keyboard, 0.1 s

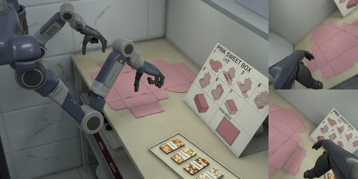R 53 846 1353, -2 100 -1, 92 2 39, 84, tips 15 -3 124, 23 93 126, 6 97 125, -10 40 66, -21 39 60. L -199 845 1684, -2 100 -1, -92 -2 -39, 84, tips 15 3 124, 23 -93 126, 6 -97 125, -10 -40 66, -21 -39 60. Base. Camera 984, 0 54 84, 100 0 0

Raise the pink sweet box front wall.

R> d3 f9 w8 j1 x10 thumb 0 -3 -1 index 0 1 0 middle 0 2 0 L> d16 f9 w15 j1 x7 thumb 0 5 0 index -1 -5 0 middle 0 -6 0
